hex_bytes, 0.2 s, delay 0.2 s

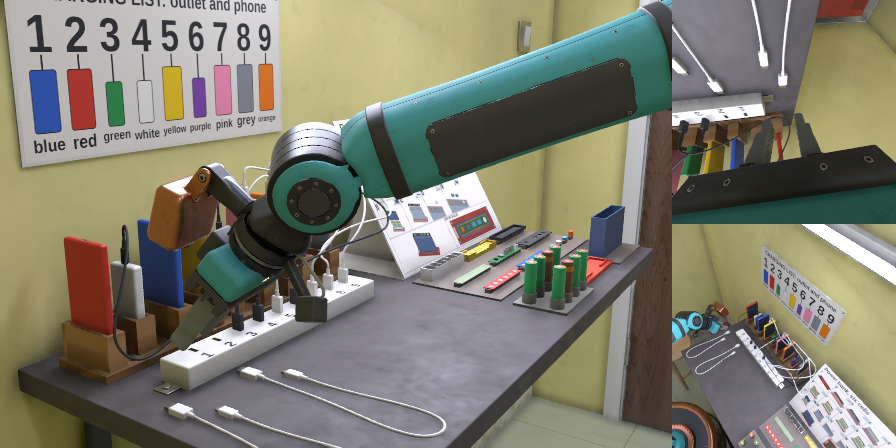R -151 286 713, -59 77 25, -40 0 -92, 30. Base. Camera 384, 0 23 97, 100 1 0

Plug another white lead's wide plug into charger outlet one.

85482889985380285BBAD800800800
